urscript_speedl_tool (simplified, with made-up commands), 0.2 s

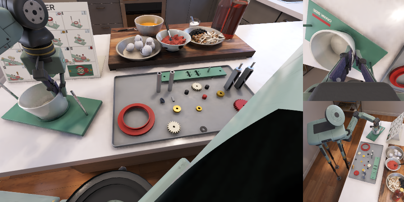R -313 331 314, -16 99 -5, 93 17 32, 8. Base. Head -40 50. Camera 421, 0 77 64, 100 0 0

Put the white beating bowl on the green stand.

speedl(in_tool([0.002, 0.003, 0.018, -0.02, 0.00, 0.00]), a=5)
rq_move(184)
set_base([0.000, 0.000, 0.00])
set_head([0.00, 0.00])
